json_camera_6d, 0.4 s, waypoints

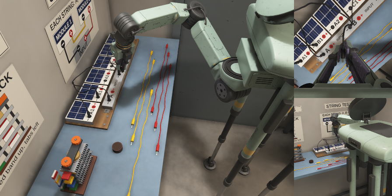R -120 -147 998, -19 44 88, 82 -42 39, 11. Camera 806, -1 -68 -74
{"arm": {"position": [-0.120, -0.147, 0.998], "rotation": [-0.542, -0.792, 0.281, 0.819, -0.423, 0.388], "gripper": 0.011}}

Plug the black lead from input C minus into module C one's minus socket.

{"arm": {"position": [-0.185, -0.231, 1.069], "rotation": [-0.671, -0.707, -0.223, 0.485, -0.646, 0.589], "gripper": 0.008}}
